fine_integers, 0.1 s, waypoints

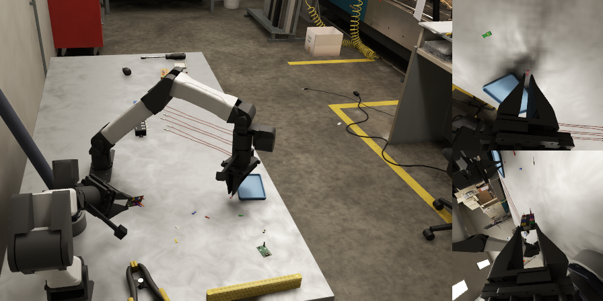R 168 -40 107, 53 71 -47, -41 -27 -87, 29. L 467 105 24, 2 2 -100, -74 68 0, 10. Camera 275 -1005 865, 13 84 -53, 99 -12 5
16805,-3970,10702,-19055,8111,-2899,2880,46699,10488,2356,-12511,28501,194,1041

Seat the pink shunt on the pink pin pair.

16769,-3935,10767,-19121,8064,-2718,1901,46707,10481,2181,-12505,28504,194,1897
